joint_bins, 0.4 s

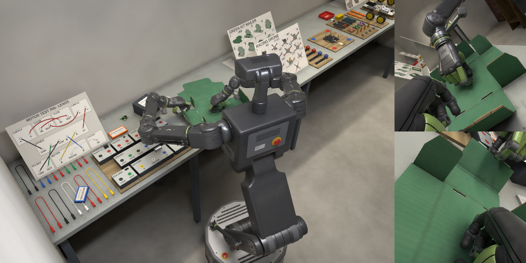R joints 72 33 -87 87 94 -49 -31, 492 -39 845, 0 1 -100, 20 98 1, 5, tips 17 32 103, 19 61 104, 7 43 73, -10 40 65, -21 39 59. L joints 68 47 -75 73 134 -67 -81, 508 163 908, -1 -37 -93, 2 93 -37, 11, tips 17 -29 106, 18 -65 108, 6 -44 74, -10 -40 66, -22 -39 60. Torso joints 407. Base. Camera -917 671 2212, 67 -27 -69, -41 -91 -3

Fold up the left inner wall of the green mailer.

128 128 128 128 128 128 128 27 128 128 128 128 128 128 128 128 128 128 128 128 128 128 128 129 134 121 120 131 121 116 42 128 133 129 127 126 128 128 128 128 128 128 128 128 128 128 128 128 128 128
